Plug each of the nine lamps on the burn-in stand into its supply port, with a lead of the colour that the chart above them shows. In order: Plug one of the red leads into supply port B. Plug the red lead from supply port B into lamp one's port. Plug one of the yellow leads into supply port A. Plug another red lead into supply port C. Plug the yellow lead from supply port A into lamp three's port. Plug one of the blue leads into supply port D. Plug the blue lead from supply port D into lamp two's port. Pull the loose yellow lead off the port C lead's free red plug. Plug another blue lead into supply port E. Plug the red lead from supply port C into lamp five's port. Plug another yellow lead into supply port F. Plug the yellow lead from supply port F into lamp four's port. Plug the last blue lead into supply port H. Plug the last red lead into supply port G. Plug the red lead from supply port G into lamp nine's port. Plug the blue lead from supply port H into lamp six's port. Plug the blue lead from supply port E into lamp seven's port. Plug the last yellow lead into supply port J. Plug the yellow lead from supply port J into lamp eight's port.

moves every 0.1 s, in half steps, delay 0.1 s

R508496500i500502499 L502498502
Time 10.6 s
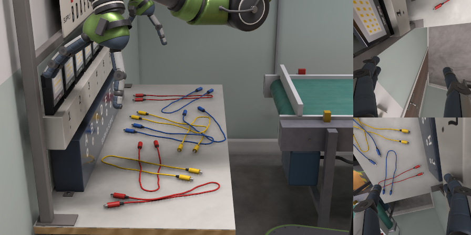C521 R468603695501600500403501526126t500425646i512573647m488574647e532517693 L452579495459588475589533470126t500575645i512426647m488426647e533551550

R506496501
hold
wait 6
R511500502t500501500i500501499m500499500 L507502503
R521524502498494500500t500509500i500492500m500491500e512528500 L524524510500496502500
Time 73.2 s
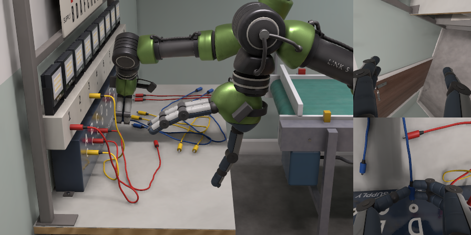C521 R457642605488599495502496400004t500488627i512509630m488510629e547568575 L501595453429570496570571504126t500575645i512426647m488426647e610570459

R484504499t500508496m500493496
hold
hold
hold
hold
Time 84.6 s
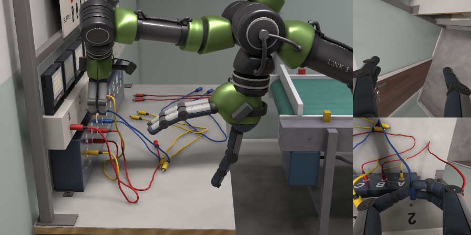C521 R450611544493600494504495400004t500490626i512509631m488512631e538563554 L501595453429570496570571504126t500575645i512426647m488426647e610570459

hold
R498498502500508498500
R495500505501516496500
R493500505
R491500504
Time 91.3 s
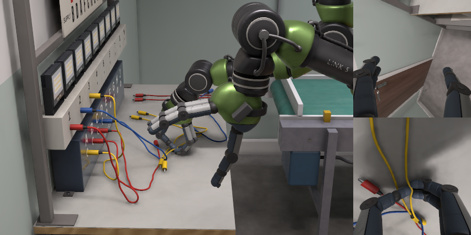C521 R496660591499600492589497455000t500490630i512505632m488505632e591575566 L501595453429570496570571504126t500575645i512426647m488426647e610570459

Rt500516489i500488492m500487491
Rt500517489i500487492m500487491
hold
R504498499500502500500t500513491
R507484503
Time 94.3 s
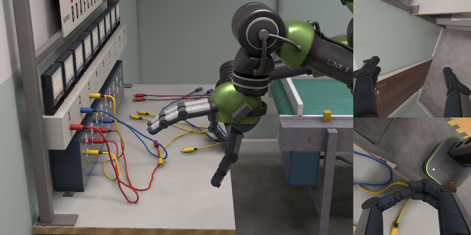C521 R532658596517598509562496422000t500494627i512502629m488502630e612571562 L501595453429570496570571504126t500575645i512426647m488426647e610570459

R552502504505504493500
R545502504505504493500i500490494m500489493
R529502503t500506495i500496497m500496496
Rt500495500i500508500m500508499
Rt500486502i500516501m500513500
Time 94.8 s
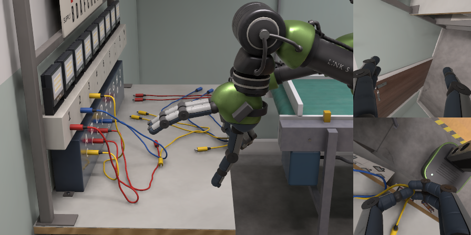C521 R542658597521597511560496420000t500494627i512502629m488503630e617569560 L501595453429570496570571504126t500575645i512426647m488426647e610570459

Rt500484503i500518502m500515501
Rt500485504i500516502m500514502
Rt500495502i500506501m500507501
hold
Rt500502500i500499500
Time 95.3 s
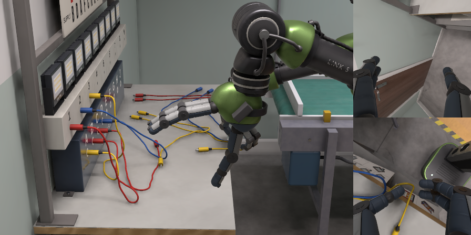C521 R542659597521597512560496420025t500478630i512520631m488520630e618569560 L501595453429570496570571504126t500575645i512426647m488426647e610570459

Ri500499500
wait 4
R502498500
R500484500
R494468501
R471458506500496502500
R441458513497490505500
R404468522494484509500
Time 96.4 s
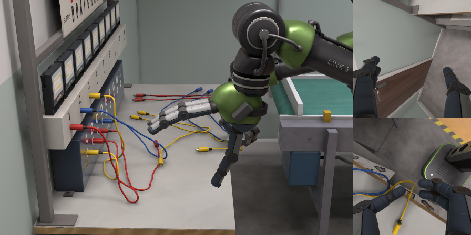C521 R540654598521597512560497420023t500479630i512520631m488520630e618569560 L501595453429570496570571504126t500575645i512426647m488426647e610570459

R376480532488480512500
R358488537487478515500
R352494538483476517500
R358500537479476520500
R370506533478476523500
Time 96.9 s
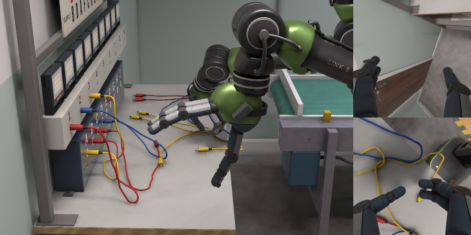C521 R514650603511599506572496430023t500479630i512520631m488520630e600574562 L501595453429570496570571504126t500575645i512426647m488426647e610570459

R397508528479478520500
R426506518483484517500
R459504510488490510500
hold
R496500501
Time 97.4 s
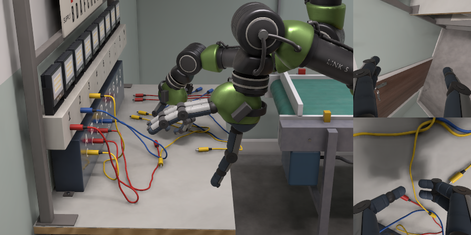C521 R493652608499600492581496442023t500479630i512520631m488520630e584576567 L500595453429570496570571504126t500575645i512426647m488426647e610570459

R500498500500500502500
hold
R502500498
R505508493
R508516488
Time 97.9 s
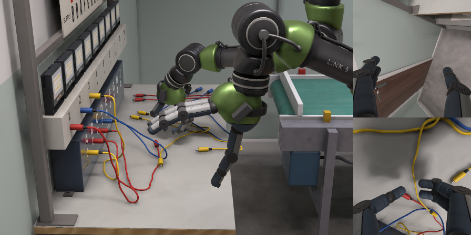C521 R492652608498600491582497443023t500479630i512520631m488520630e583576568 L501595453429570496570571504126t500575645i512426647m488426647e610570459

R512522486
R510524486
R508524488
R505524493
R502522498
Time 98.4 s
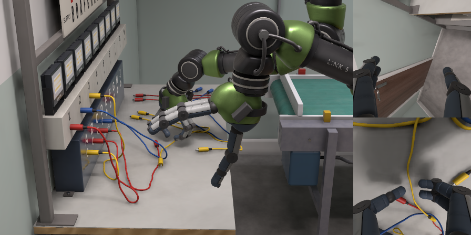C521 R493656606498600491582496443023t500479630i512520631m488520630e584576567 L501595453429570496570571504126t500575645i512426647m488426647e610570459

R500520500t500505500i500496500m500496500
R500514502i500495500m500495500
R502512500t500506500i500495500m500495500
Rt500505500i500495500m500495500
Rt500505500i500495500m500495500
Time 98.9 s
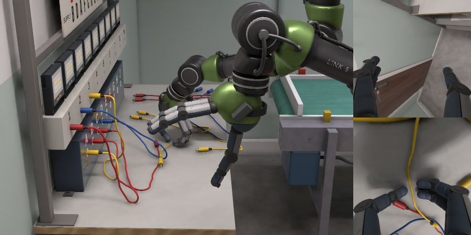C521 R493660606498600492582497443016t500483629i512516631m488516630e583576568 L501595453429570496570571504126t500575645i512426647m488426647e610570459

R507508497t500505500i500495500m500495500
Rt500504501i500495500m500495500
Rt500504501i500495500m500495500
Rt500504501i500495500m500495500
Rt500504501i500495500m500496500
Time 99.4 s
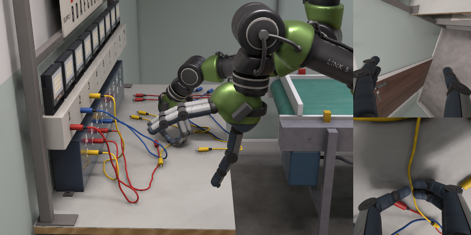C521 R492660606497600492582498443003t500489629i512509631m488509631e583576568 L501595453429570496570571504126t500575645i512426647m488426647e610570459

Rt500504501i500495500m500495500
Rt500504501i500495500m500495500
Rt500505500i500495499m500499499
Rt500505500i500496499m500500499
Rt500501499i500498498m500498499
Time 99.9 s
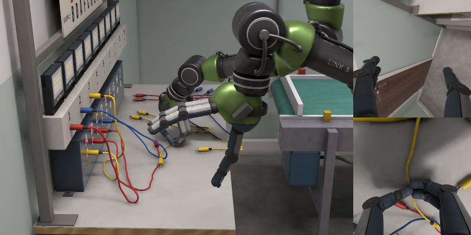C521 R493660606497600492582498443000t500493630i512504632m488505632e583576568 L501595453429570496570571504126t500575645i512426647m488426647e610570459

R507508497t500506495i500493496m500493497
R512506498500502500500t500512490i500489492m500489493
R523504502502506498500t500516487i500486490m500487491
R536502505502512498500t500516488i500487491m500488492
R547500511502518498500t500515489
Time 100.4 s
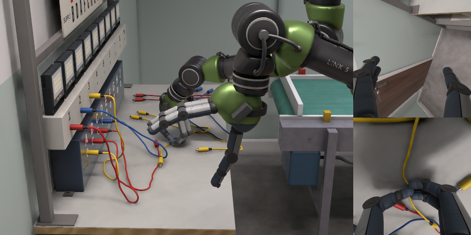C521 R494660606498600492581497442000t500495628i512502630m488502629e584576567 L501595453429570496570571504126t500575645i512426647m488426647e610570459

R553500512502520498500
R555500512504520497500
R549500511504518497500m500490494
R534496508t500508493i500494495m500497496
R517492505t500495499i500507499m500509500
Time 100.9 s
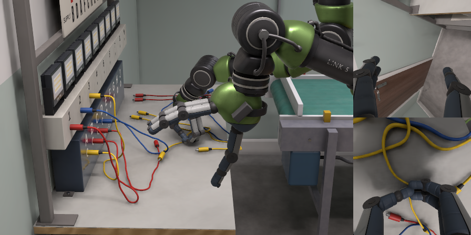C521 R503660608498600494573497432000t500495628i512502630m488502629e591575564 L501595453429570496570571504126t500575645i512426647m488426647e610570459

R506486501500502500500t500486501i500513500m500517501
R500480500t500484502i500515501
R494472491i500513502m500511502
R488468482t500495501i500507501
R477472464500494500500
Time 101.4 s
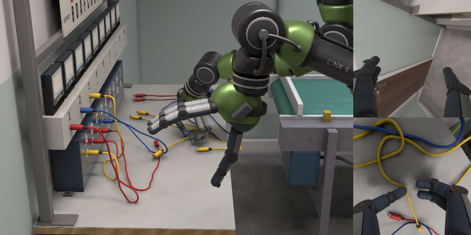C521 R506658609499600494570497429017t500482629i512515630m488516630e593575563 L501595453429570496570571504126t500575645i512426647m488426647e610570459

R468482447498490500500
R459490434498486500500
R456494429498486502500
R456498427496484503500
R456498429496484503500
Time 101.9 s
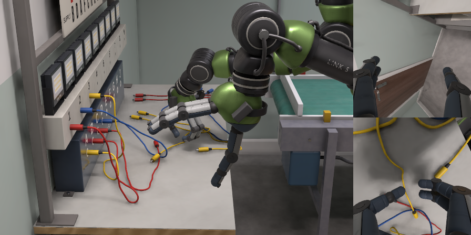C521 R499653598499600494575497434024t500479629i512519631m488519631e592575565 L501595453429570496570571504126t500575645i512426647m488426647e610570459

R461498436496486503500
R468498449496488503500
R480498469
R491500485
hold
